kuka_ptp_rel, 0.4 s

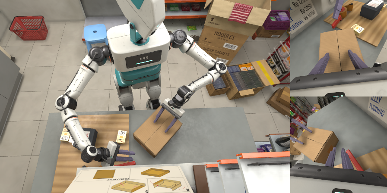R joints 66 49 -66 71 115 -69 -31, 579 -201 120, 14 71 -69, 71 -56 -43, 22. L joints 62 44 -72 120 62 -59 15, 458 18 123, 34 -56 -75, -86 -51 -1, 79. Torso joints 361. Base. Camera 733 -180 1124, -44 14 -89, 29 96 1

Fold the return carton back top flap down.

R: PTP_REL {A1 -0.54, A2 1.72, A3 0.76, A4 1.06, A5 -3.94, A6 0.13, A7 -20.50}
L: GRIP(80.2)
